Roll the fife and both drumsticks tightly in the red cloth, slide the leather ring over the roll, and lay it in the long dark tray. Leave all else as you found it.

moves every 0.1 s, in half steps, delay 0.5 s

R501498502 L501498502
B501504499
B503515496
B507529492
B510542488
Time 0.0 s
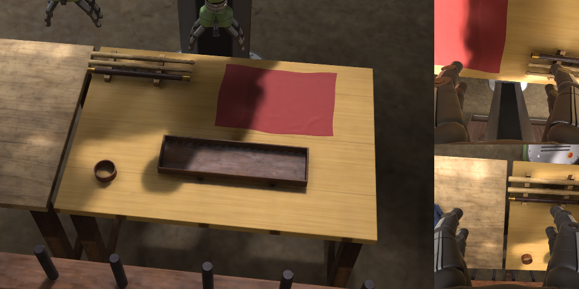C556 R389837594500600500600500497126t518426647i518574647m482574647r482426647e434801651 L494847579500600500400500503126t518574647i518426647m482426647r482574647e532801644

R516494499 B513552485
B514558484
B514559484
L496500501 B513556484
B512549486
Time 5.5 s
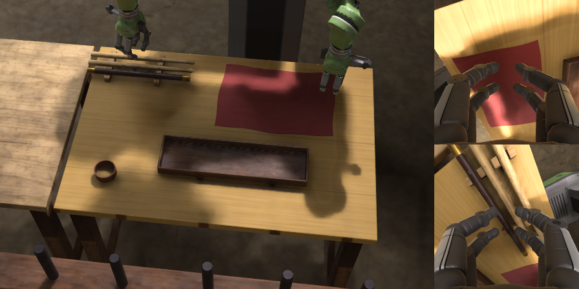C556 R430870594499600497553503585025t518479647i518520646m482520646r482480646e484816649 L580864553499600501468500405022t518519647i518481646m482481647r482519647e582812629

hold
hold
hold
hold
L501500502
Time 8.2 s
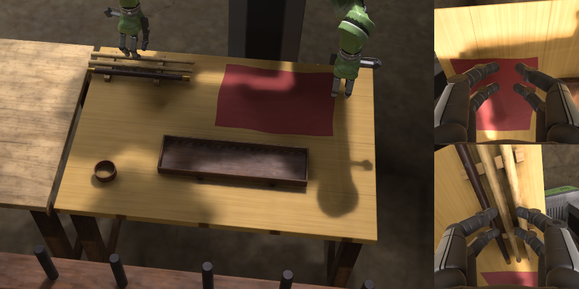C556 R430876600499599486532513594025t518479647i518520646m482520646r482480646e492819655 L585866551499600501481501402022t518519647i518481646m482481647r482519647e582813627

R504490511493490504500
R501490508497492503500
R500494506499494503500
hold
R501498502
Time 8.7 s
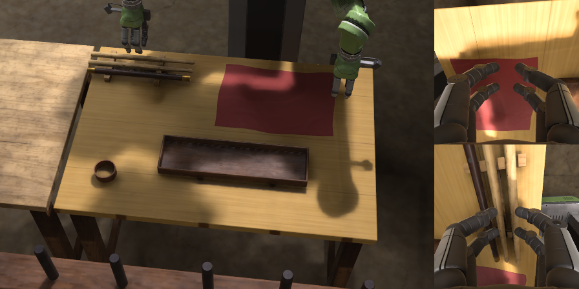C556 R430875603498597477516523596025t518479647i518520646m482520646r482480646e498818657 L585866551499600501481501402022t518519647i518481646m482481647r482519647e582813627

hold
hold
R501508502 L508502499500494500500
R500518500 L520506497500484500500
R500530500 L534510493500474500500
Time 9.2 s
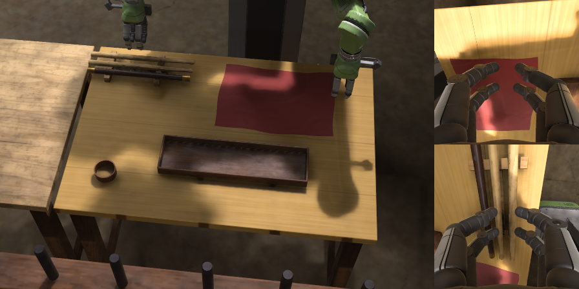C556 R430874605497597475511526596025t518479647i518520646m482520646r482480646e499818657 L585866551499600501481501402022t518519647i518481646m482481647r482519647e582813627

R500536500 L541512490500468500500
R501540502 L545514489499464498500
R499540503 L547514489499464498500
R501536502 L547514489499464498500
R501530502 L547514489498464501500
R501522502 L546514491498462501500
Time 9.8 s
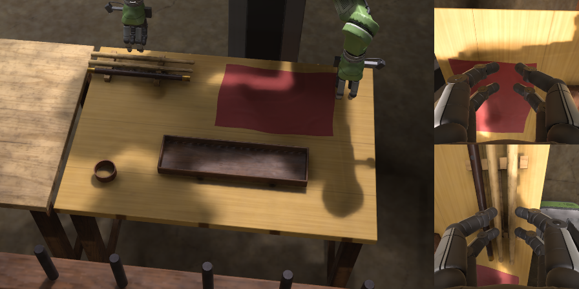C556 R430878605497597475511525596025t518479647i518520646m482520646r482480646e499819657 L590868550499600501494501400022t518519647i518481646m482481647r482519647e583814625

R501516502 L545514489499464498500
R501510502 L535510492499472498500
L526506496499480498500
L512502498
L504500501
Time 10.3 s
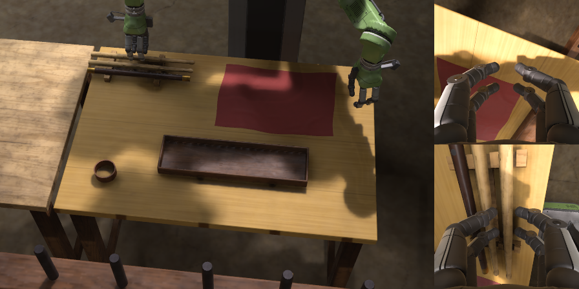C556 R430888605497597475511525596025t518479647i518520646m482520646r482480646e499821657 L602872547499600500527500404022t518519647i518481646m482481647r482519647e586816621

L501498502500500500500
hold
hold
hold
hold
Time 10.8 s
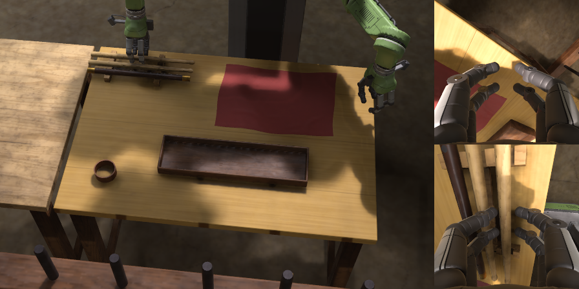C556 R430889605497597475511525596025t518479647i518520646m482520646r482480646e499821657 L609874545500600500545500411022t518519647i518481646m482481647r482519647e587817619

L499498503
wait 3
Rt500505500i500496500m500496500r500504500
hold
Rt500505500i500496500m500496500r500504500
Rt500505500i500496500m500496500r500504500
Ri500496500m500496500r500504500
Rt500500499i500501500m500496500r500504500
Rt500505498i500494498m500495498r500505498
Rt500509496i500488495m500489495r500511495
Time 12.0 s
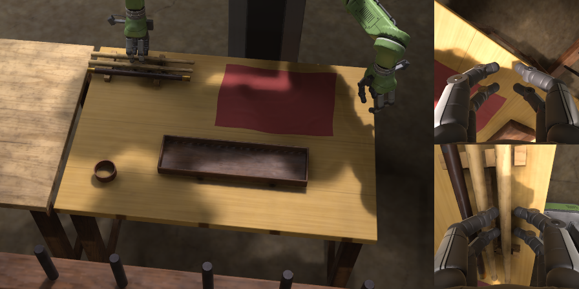C556 R430889605497597475511526596020t518483647i518518646m482518646r482482646e499821657 L609874545500600500545500411022t518519647i518481646m482481647r482519647e587817619

Rt500513495i500483493m500484493r500516493
hold
hold
R498498501
R499498498
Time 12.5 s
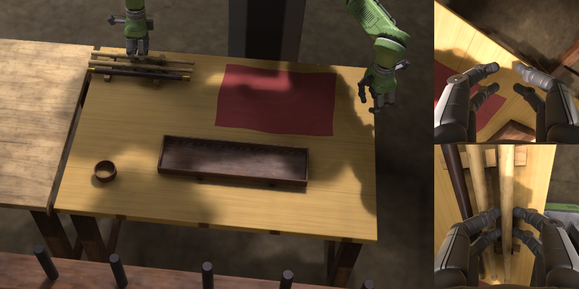C556 R430889605497597475511526596016t518485647i518516647m482515647r482484647e499821657 L609874545500600500545500411022t518519647i518481646m482481647r482519647e587817619

hold
hold
R499496503
R498486501
R498472501
R493464492504500499500
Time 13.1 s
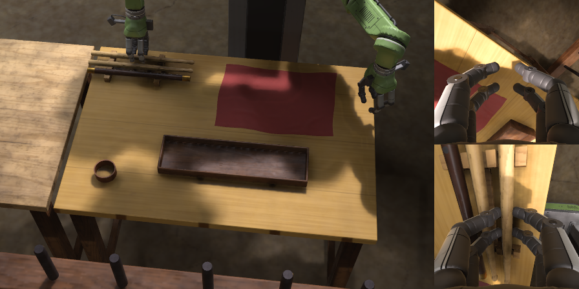C556 R430889604497597475511525596013t518486646i518515646m482514646r482486646e499821657 L609874545500600500545500411022t518519647i518481646m482481647r482519647e587817619

R484460476508502499500
R476468453516502499500
R476482428526502496500
R492494412528500495500
R519498407522500497500
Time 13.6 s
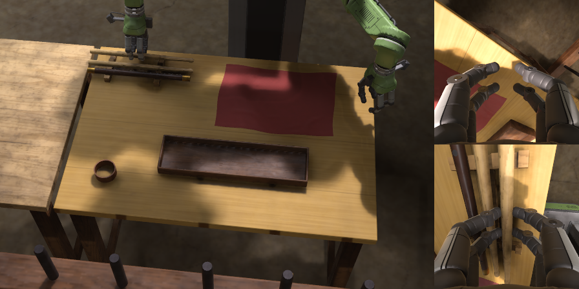C556 R429884603497597475511525596013t518486646i518515646m482514646r482486646e498821657 L609874545500600500545500411022t518519647i518481646m482481647r482519647e587817619

R551500413515500499500
R573500423508500499500
R590500436504500499500
R603500449
R611502461499500498500
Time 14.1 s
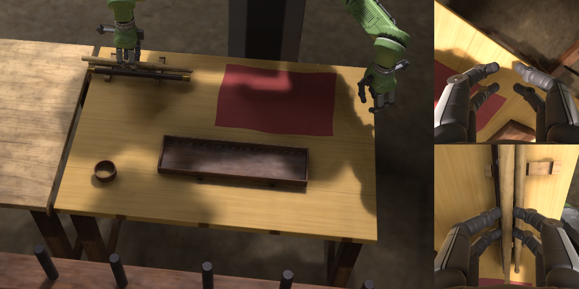C556 R427881585500600495512505599013t518486646i518515646m482514646r482486646e480821645 L609874545500600500545500411022t518519647i518481646m482481647r482519647e587817619

R616504469
R619504473
R622504474
R622502474
R622504480
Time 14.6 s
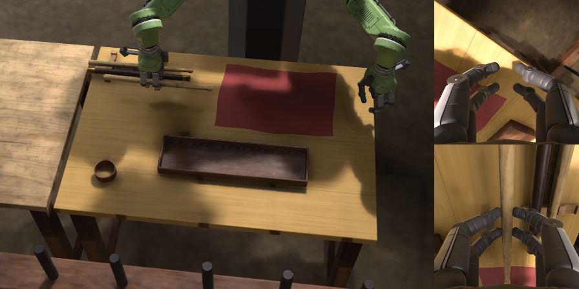C556 R451881569499600501512499599013t518486646i518515646m482514646r482486646e480821640 L609874545500600500545500411022t518519647i518481646m482481647r482519647e587817619

R622506487
R623506490
R624506492
R622506493
R621506491
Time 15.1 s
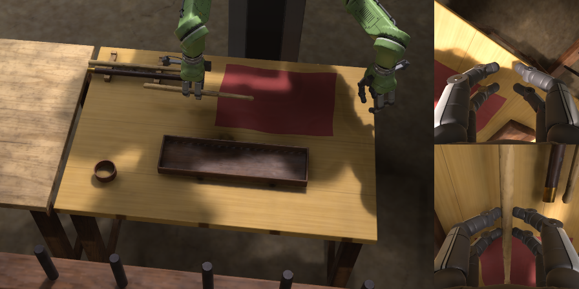C556 R483882561499600501512500599013t518486646i518515646m482514646r482486646e484822638 L609874545500600500545500411022t518519647i518481646m482481647r482519647e587817619

R621506491
R609510493
R585518495
R554524497
R523530499
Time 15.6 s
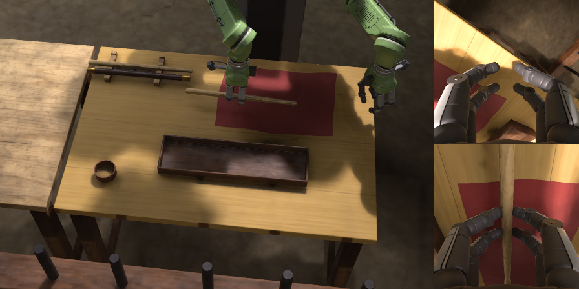C556 R512884559499600500512500599013t518486646i518515646m482514646r482486646e488823633 L609874545500600500545500411022t518519647i518481646m482481647r482519647e587817619

R503526503
R497518503
R496508501
hold
hold
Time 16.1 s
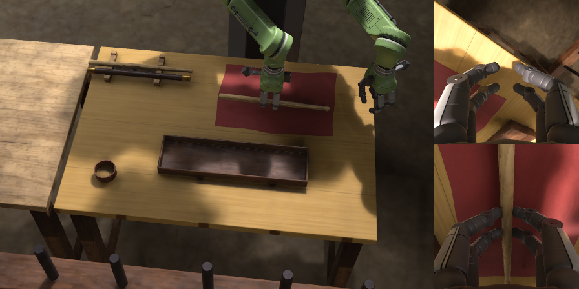C556 R535890557499600500512500599013t518486646i518515646m482514646r482486646e498822624 L609874545500600500545500411022t518519647i518481646m482481647r482519647e587817619

hold
Rt500505498i500492497m500492497r500508497
Rt500499500i500499500m500499500r500501500
Ri500501500m500501500r500499500
Rt500499500i500502500m500502500r500499500
Rt500499500i500502500m500502500r500498500
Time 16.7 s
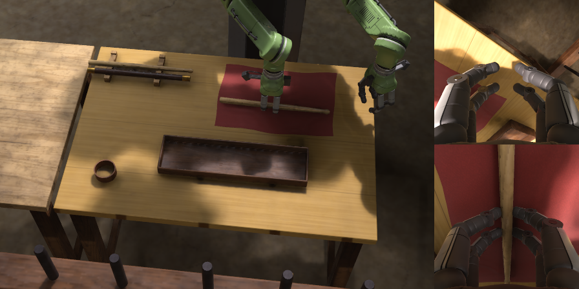C556 R534892557500600500512500599013t518486646i518515646m482515646r482485646e497822624 L609874545500600500545500411022t518519647i518481646m482481647r482519647e587817619

Rt500497500i500503500m500503500r500497500
hold
Rt500497500i500501500
hold
Ri500501500m500501500r500499500
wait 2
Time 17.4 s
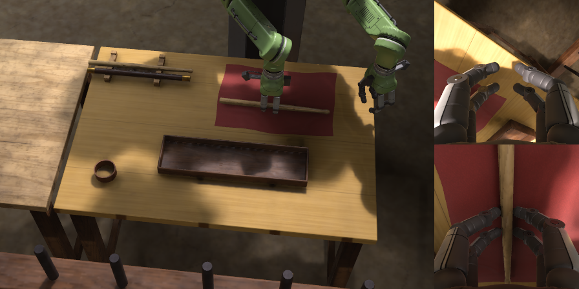C556 R534892557500600500512500599020t518483647i518518646m482518646r482482646e497822624 L609874545500600500545500411022t518519647i518481646m482481647r482519647e587817619

hold
hold
R499496503
R499488503
R492476503
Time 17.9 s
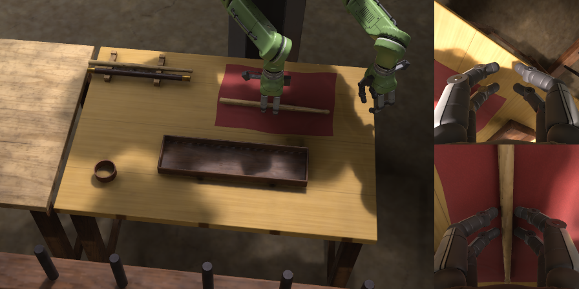C556 R534892557500600500512500599024t518480647i518520646m482520646r482480647e497822624 L609874545500600500545500411022t518519647i518481646m482481647r482519647e587817619

R480464503
R456460506
R427464510
R405474511
R387486510
R381494510
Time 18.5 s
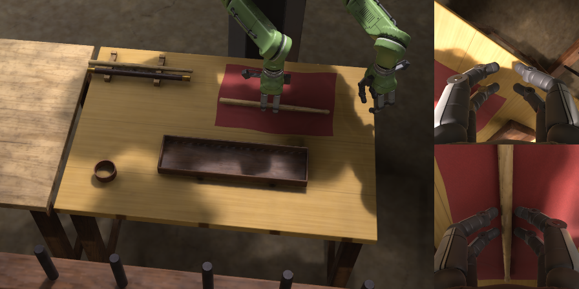C556 R534889557500600500512500599024t518480647i518520646m482520646r482480647e496822625 L609874545500600500545500411022t518519647i518481646m482481647r482519647e587817619

R381496510
R381496510
R382498512
R380498515
R382496519
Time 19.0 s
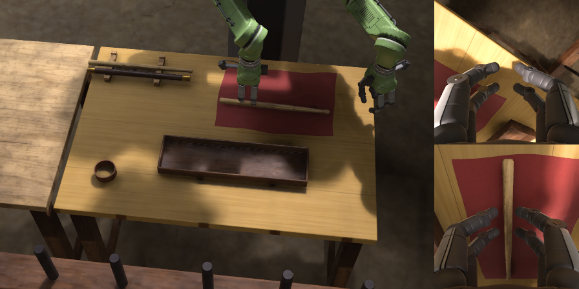C556 R511882559501600500512500599024t518480647i518520646m482520646r482480647e488823634 L609874545500600500545500411022t518519647i518481646m482481647r482519647e587817619

R381496523
R382496527
R384496531
R384496531
R387496534499500503500
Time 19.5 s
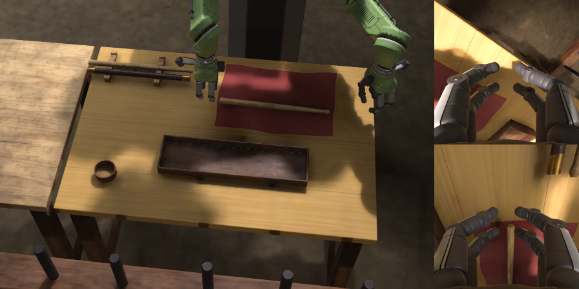C556 R483881562501600500512500599024t518480647i518520646m482520646r482480647e484822639 L609874545500600500545500411022t518519647i518481646m482481647r482519647e587817619

R393496538497500503500
R403498549495500504500
R415498562491500503500
R434498568487500504500
R457500567485500505500
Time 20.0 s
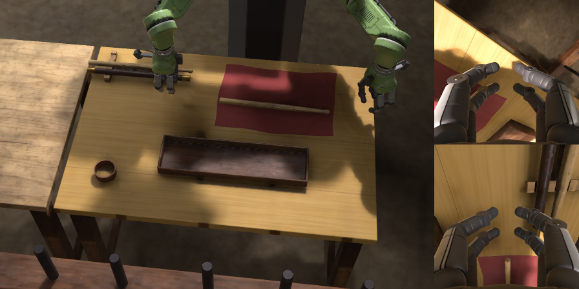C556 R450880569501600500512500599024t518480647i518520646m482520646r482480647e480821640 L609874545500600500545500411022t518519647i518481646m482481647r482519647e587817619

R480502561484498503500
R502506556484498503500
R510506549486498503500
R511504539488500502500
R508502523492500503500
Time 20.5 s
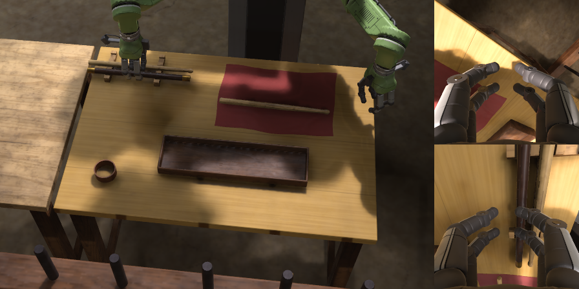C556 R428880583499600491512509599024t518480647i518520646m482520646r482480647e482822647 L609874545500600500545500411022t518519647i518481646m482481647r482519647e587817619

R504502511
R501500504500500500500
hold
hold
R498506501
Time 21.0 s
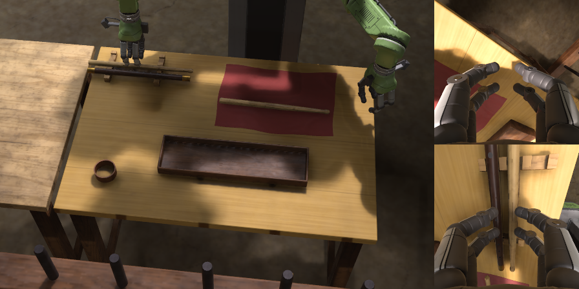C556 R429881595498598478511522597024t518480647i518520646m482520646r482480647e492822655 L609874545500600500545500411022t518519647i518481646m482481647r482519647e587817619

R498514501
R499522503
R501526502
R501526502
R500522500
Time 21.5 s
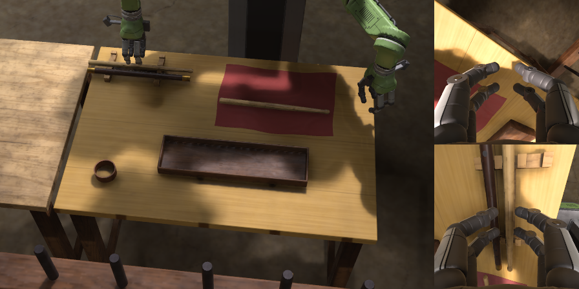C556 R429881596497597478511522597024t518480647i518520646m482520646r482480647e493822655 L609874545500600500545500411022t518519647i518481646m482481647r482519647e587817619

R499516503
R499512503
hold
hold
hold
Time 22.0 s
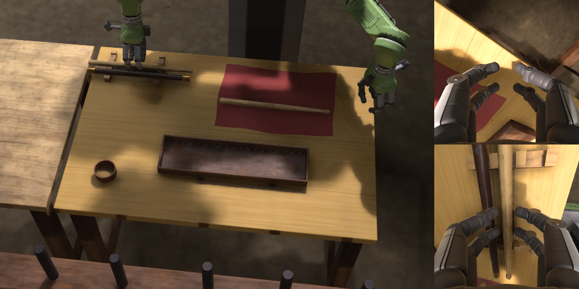C556 R429887596498598478511522597024t518480647i518520646m482520646r482480647e492823655 L609874545500600500545500411022t518519647i518481646m482481647r482519647e587817619

Rt500505500i500495500m500495500r500504500
hold
R500500500t500505500r500504500
Rt500504500i500495500m500495500r500504500
Rt500503499i500497499m500497499r500503499
Rt500507497i500490496m500490496r500509496
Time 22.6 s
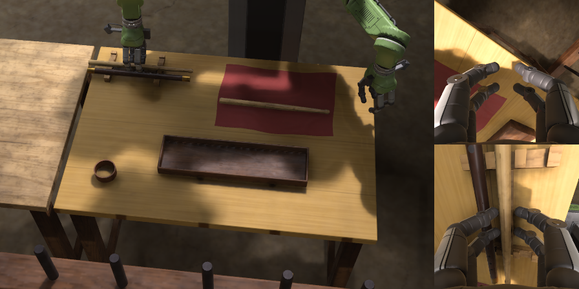C556 R428889596497597478511522597024t518480647i518520646m482520646r482481646e492823655 L609874545500600500545500411022t518519647i518481646m482481647r482519647e587817619

Rt500511495i500484493m500485493r500515493
Rt500511495i500484493m500484493r500516493
Rr500515494
R500498500
hold
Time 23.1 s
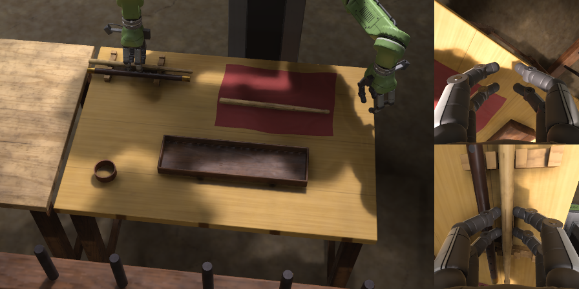C556 R428889595497597478511522597015t518485647i518516647m482515647r482484647e492823655 L609874545500600500545500411022t518519647i518481646m482481647r482519647e587817619

hold
R500498500
R500494500
R500486500
R498474501
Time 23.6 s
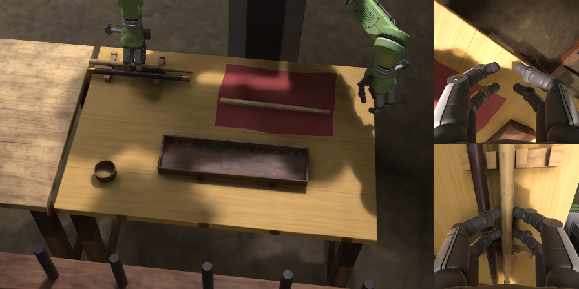C556 R428889595497597478511522597013t518486646i518515646m482514646r482485646e492823655 L609874545500600500545500411022t518519647i518481646m482481647r482519647e587817619

R495464491502500499500
R488458477508502497500
R497464454514502497500
R524480433518502498500
R549494418520500497500
R564502413522500497500
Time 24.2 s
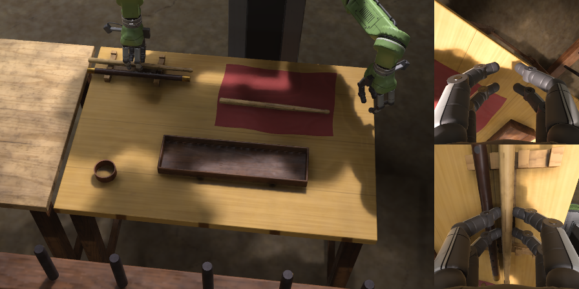C556 R428886595497598478511522597013t518486646i518515646m482514646r482485646e491823654 L609874545500600500545500411022t518519647i518481646m482481647r482519647e587817619

R580504425518500496500
R599502444510500499500
R611502461504500499500
R618502469
R619504473e513500502
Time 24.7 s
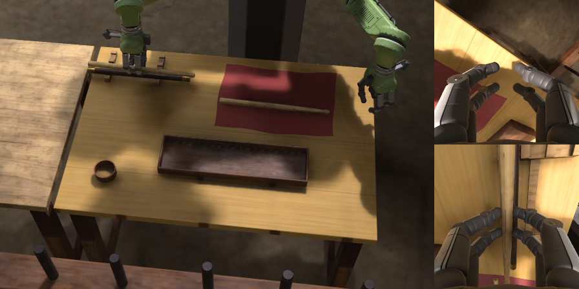C556 R434880579499600493512507599013t518486646i518515646m482514646r482485646e480822643 L609874545500600500545500411022t518519647i518481646m482481647r482519647e587817619

R620504475e512500498
R622504480e511502496
R624504492e513504500
R623504503e513502502
R623506509
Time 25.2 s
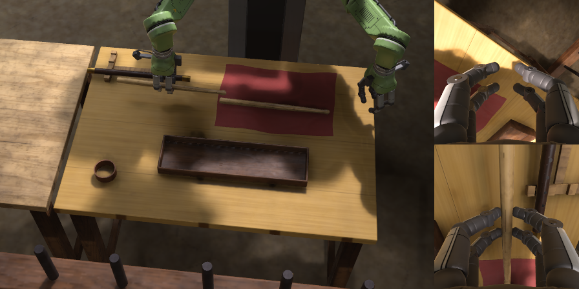C556 R461881566499600501512499599013t518486646i518515646m482514646r482485646e482822640 L609874545500600500545500411022t518519647i518481646m482481647r482519647e587816619

R622506512
R622506512
R623506514
R625506513
R609510512
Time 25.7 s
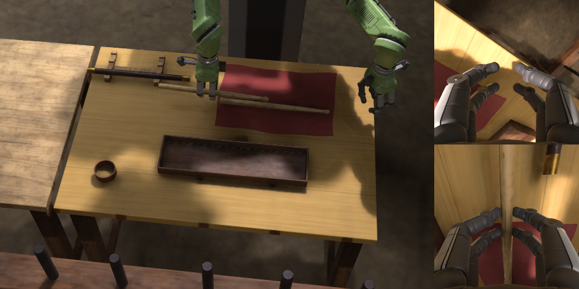C556 R493883563499600501512500599013t518486646i518515646m482514646r482485646e485822639 L609874545500600500545500411022t518519647i518481646m482481647r482519647e587817619

R585518509
R555526507
R525530504
R503526501
R496518501
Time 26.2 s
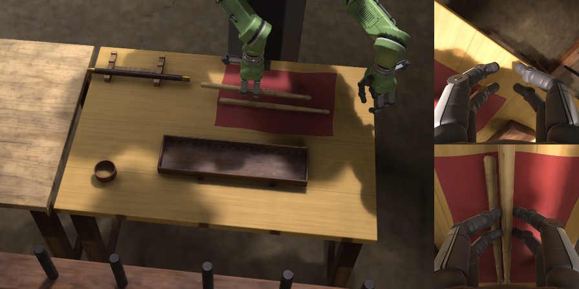C556 R523884565499600500512500599013t518486646i518515646m482514646r482485646e490823635 L609874545500600500545500411022t518519647i518481646m482481647r482519647e587817619

hold
hold
R498500501
hold
hold
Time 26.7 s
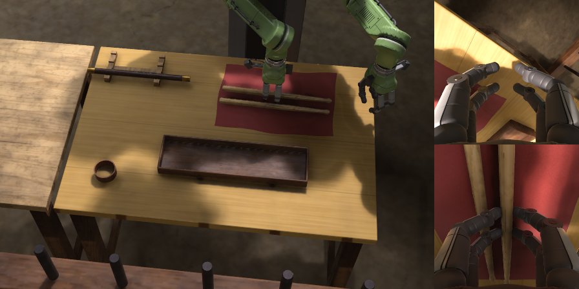C556 R536891566499600500512500599013t518486646i518515646m482514646r482485646e495824631 L609874545500600500545500411022t518519647i518481646m482481647r482519647e587817619

hold
hold
R497498503
hold
hold
hold
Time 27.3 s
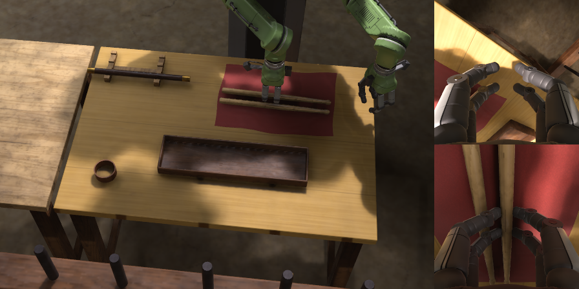C556 R536892566500600500512500599013t518486646i518515646m482514646r482485646e495824631 L609874545500600500545500411022t518519647i518481646m482481647r482519647e587817619

Rt500505498i500492498m500492498r500507498
Rt500501500i500499500m500499500r500501500
Rt500499500i500501500m500501500r500499500
Rt500498500i500501500m500501500r500499500
Rt500498499i500502499m500502499r500498499
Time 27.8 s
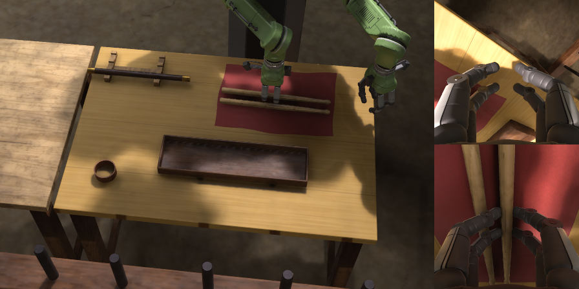C556 R535892566500600500512500599013t518486646i518515646m482514646r482485646e495824632 L609874545500600500545500411022t518519647i518481646m482481647r482519647e587817619

Rt500498500i500503500m500502500r500497500
Rt500498500m500502500
Ri500501500
Rm500501500
Rt500499500
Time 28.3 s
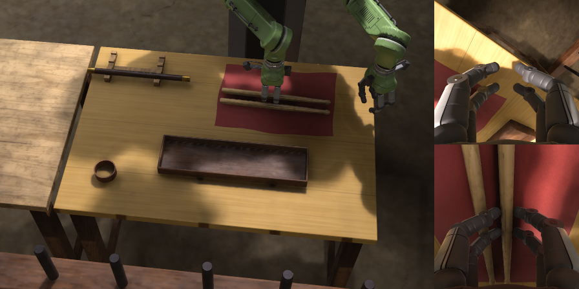C556 R535892566500600500512500599017t518484647i518517647m482516647r482484646e495824632 L609874545500600500545500411022t518519647i518481646m482481647r482519647e587817619

hold
hold
R499498503492500501500
R499496504480500503500
R499494509466500505500
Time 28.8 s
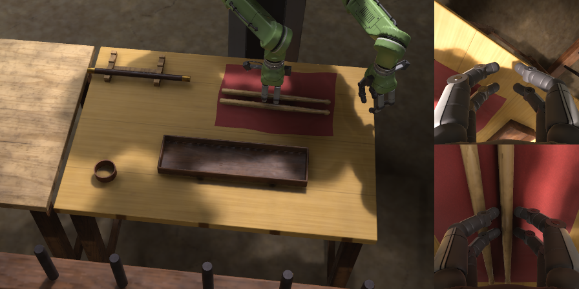C556 R535892566500600500512500599021t518482646i518519646m482518646r482481646e495824632 L609874545500600500545500411022t518519647i518481646m482481647r482519647e587817619

R500492513449500506500t500499500i500501500m500501500
R499492511445500506500
R499492503453500505500r500499500
R497494491472500503500m500501500
R498496482487500500500
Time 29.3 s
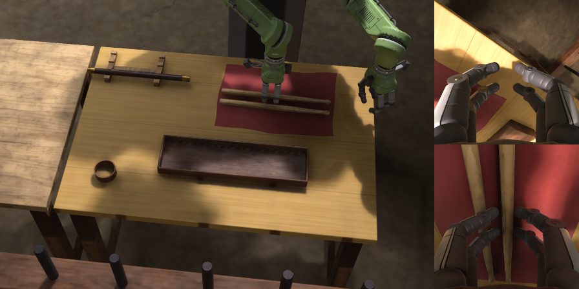C556 R535891567498599487512513598022t518481646i518519646m482518646r482481646e492825638 L609874545500600500545500411022t518519647i518481646m482481647r482519647e587817619

R498498482
R497500486
R497496492
R497490499
R499480503
